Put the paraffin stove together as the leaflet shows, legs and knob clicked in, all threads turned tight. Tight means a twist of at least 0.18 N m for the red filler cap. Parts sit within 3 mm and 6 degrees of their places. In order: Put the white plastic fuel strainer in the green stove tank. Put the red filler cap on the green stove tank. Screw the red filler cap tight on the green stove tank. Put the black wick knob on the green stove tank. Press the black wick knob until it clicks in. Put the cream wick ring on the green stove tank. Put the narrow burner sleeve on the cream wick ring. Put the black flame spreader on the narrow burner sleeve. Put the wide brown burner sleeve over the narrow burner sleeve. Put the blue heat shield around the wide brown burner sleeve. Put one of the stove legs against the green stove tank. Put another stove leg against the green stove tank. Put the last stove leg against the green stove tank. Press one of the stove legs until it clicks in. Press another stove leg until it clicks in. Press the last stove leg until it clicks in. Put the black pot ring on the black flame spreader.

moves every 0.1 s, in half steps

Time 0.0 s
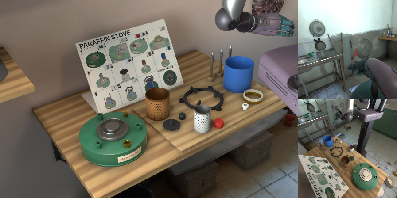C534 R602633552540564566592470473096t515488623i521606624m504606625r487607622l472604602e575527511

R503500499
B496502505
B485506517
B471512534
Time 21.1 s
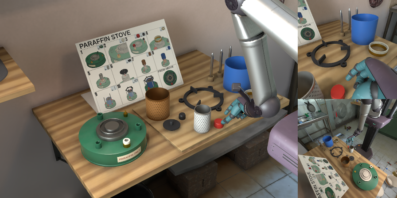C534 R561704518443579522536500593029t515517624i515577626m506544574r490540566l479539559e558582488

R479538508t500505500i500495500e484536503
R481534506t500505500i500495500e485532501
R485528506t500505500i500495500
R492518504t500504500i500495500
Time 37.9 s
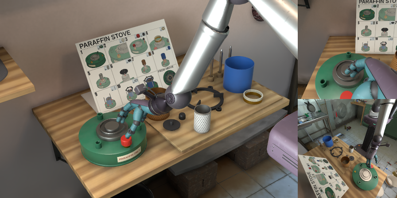C534 R472683481444580478463500593067t515508624i524589625m506590625r490540566l479540559e548564460

R499506504509416484500t500511500i500488500m500488500
R499506504512408483500t500505500i500490500m500489500
R499506504516406484500t500503500i500495500m500495500
R499504504517404487500t500498500i500499500m501500500
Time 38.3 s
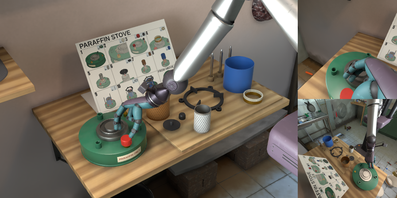C534 R472686480468586461423501564048t515516624i524578626m506579625r490540566l479540559e560569481

R496502507520404490500t500505499i500497499m500498499
R496498513523404493500t500499500i500499500m500499500
R496496518524406497500t501508499i500495499m500495499r500500499l500500499
R498496514523404501500t500499500i500501500m500500501r500500501l500499501
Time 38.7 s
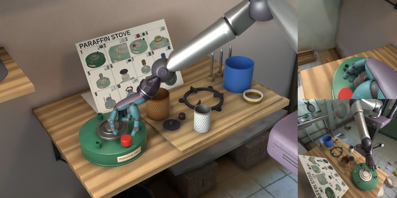C534 R471687480492592461403501523044t515518624i524576625m506577625r490540565l479540559e578593504

R499500508522404503500m500500501
R499504502520404504500i500502501l500500501
R501508496521402507500
R503510492520402509500
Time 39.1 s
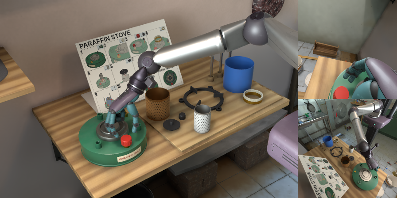C534 R471688481510596474406500465046t515517624i524577626m506577626r490540566l479539560e577613507

R503510492520402511500
R503508492516402514500
R504508495516402516500
R506508496513406517500
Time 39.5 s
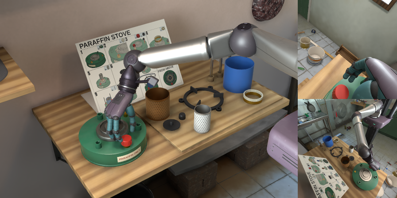C534 R472690481512599490437500422046t515517624i523577626m506577626r490540567l479539560e567620501

R506508496511410518500
R506508496509418518500e437522456
R504506495505426516500
R505506497504438514500
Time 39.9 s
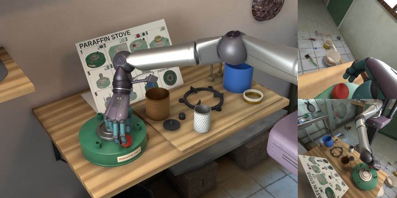C534 R472691481505600498476500403046t515517624i524577626m506577626r490540567l479539560e558622495

R505508497503448511500
R504516499501464509500
R504522499501476504500t500505501i500494500m500494500
R504518499501488503500
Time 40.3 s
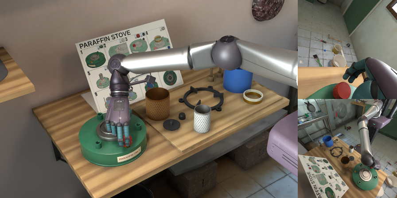C534 R472694481501600500496500400040t515519625i524573626m506574626r490540567l479539560e553624490

Rt500505500i500494499m500494499
R503502499t500505500i500494500m500494500
Rt500505500i500495500m500495500
Rt500499500i500498500m500495500
Rt500505499i500497499m500498499r500500499
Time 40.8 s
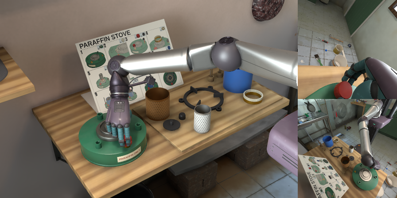C534 R472695481500600500498500400032t515521625i524568626m506567626r490540566l479539560e552625489

Rt501514497i499494499m500495498r500500497l500500498
Rt502523494i499490498m499491497
Rt502525493i498489497m499490496r500500497l501500497
Rt502525493i498487496m500489496r500500497
Rt502524493m500489496l501501497
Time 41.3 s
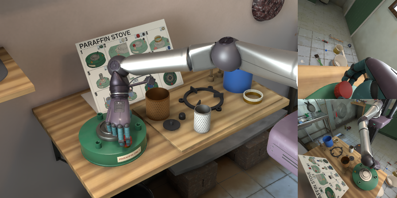C534 R472695481500600500498500400028t515524624i524567625m506566625r491540562l479539556e552625489

Rr499500497
Rl500500498
Rr500500497l500500498
hold
Rr500501498l500501498
R503498499500504500500
R503498499500524500500
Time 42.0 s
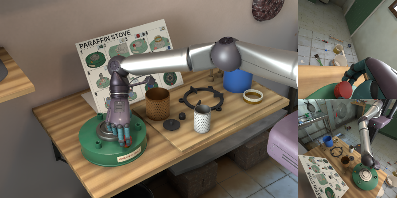C534 R472695481501600500497500400028t515524624i524566625m506566625r490541558l478541552e552625489

R503498499500552500500r500501499l500501499
R502498501500588500500e594490573
R500498500499616502500
R500498500499634502500r499501499e617456574
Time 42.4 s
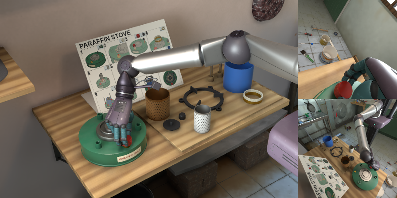C534 R472695481501600501460501408028t515524624i524566625m506566625r490542557l478542551e564623499

R501498498499640504500
R501498498499630504500e533352515
R503498499499616504500
R503500499499604504500
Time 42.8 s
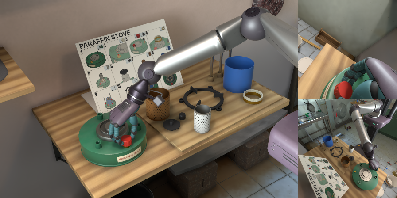C534 R471695481501600501410502457028t515523625i524566625m506565625r490542556l478542551e573604504

R504502499499594502500
R504500499499584502500
R504500501499578502500
R503498503499578502500t507525493i499490497r500501500
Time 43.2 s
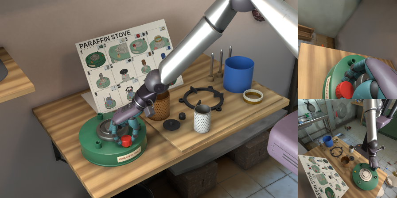C534 R472696481501600499400501504027t511524624i524566625m506567625r490542556l478542551e556576483

R503498503502582501500
R503498503502588501500
R501498503504594501500t506523494i498487497m500487496
R501498503504606499500
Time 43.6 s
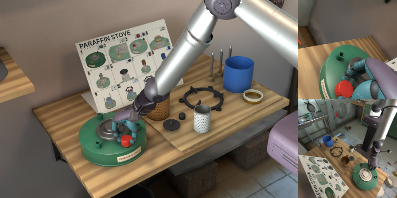C534 R472696481500600498412501548027t515525624i525567625m506567625r490543556l478542551e539570447

R501498503503620499500
R500498500503632499500
R499496496504638501500t499524493i497486496m499491497e468630323
R498496493504612501500
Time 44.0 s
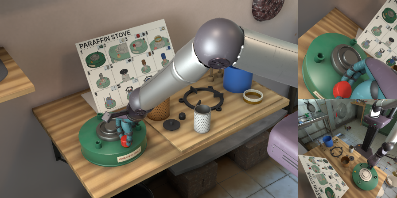C534 R472696482500600498462502592027t519523625i524566625m506564625r490543556l478542551e531583413

R498496493504570499500
R500498494503534499500t499526492i498489496
hold
R501498496
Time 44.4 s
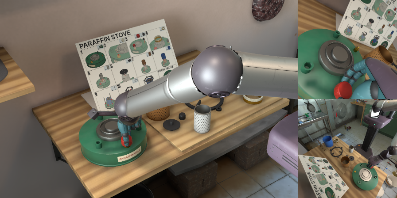C534 R472695482499600500492500600028t515523625i524566625m506565625r490543556l478542551e530591406

hold
Rt502523494i498490498m500492497
Rt501510498i499495499m500496499
Rt500499500i500501500m500501500
Rt500498500i500502500m500502500
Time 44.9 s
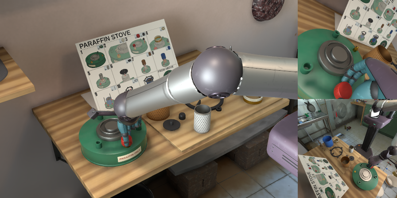C534 R472695482500600500492500600031t515521625i524567626m506567626r490543556l478542551e530591406

Rt500496500i500504500m500505500
Rt500493500i500510500m500511500r500499502l500499501
Ri500508500m500509500r500500504l501498505
Rt500498500r500499505l500499503
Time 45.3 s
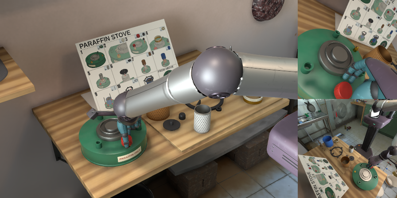C534 R472695482500600500492500600047t515514625i524576626m506577626r490542559l478540554e530591406

Rt500501500m501501500r500499503l501498504
Rr500497504l501498503
hold
R503498499500470500500r500499503l500500502
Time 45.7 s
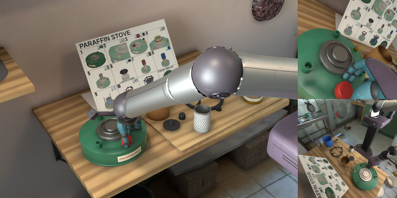C534 R472695482500600500491500600046t515516625i524576626m507577626r490539564l479538558e530591406

R502500501500426500500t500501500
R504500501500390500500r500501502
R504500501500368500500l500501501
R501496496499370502500
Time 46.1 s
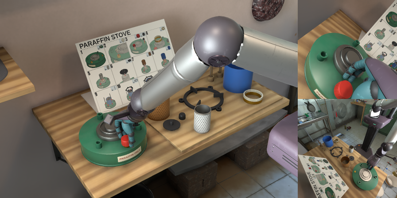C534 R472697482502600499440502580045t515516625i524576626m507577626r490540566l478539559e531580417

R498494493499378504500
R496490492498390506500l501500500
R496488492498402506500
R495486496498412506500
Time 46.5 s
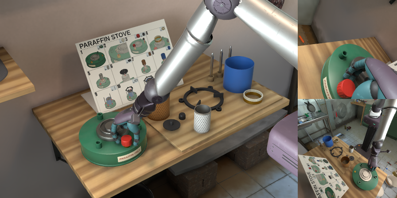C534 R472697481502600499408502538045t515516625i524576626m507577626r490540566l479539559e541570454

R496488499499418504500
R497488503501422504500
R497486508501420504500e640634706
R497484509500416506500e633668672
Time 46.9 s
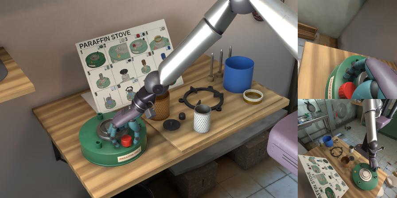C534 R472697480502600501401502489045t515517625i524576626m507577626r490540566l479539559e559581488

R499484510498410506500e609684629
R501488511497398503500
R503490509497384503500
R505496504497372501500
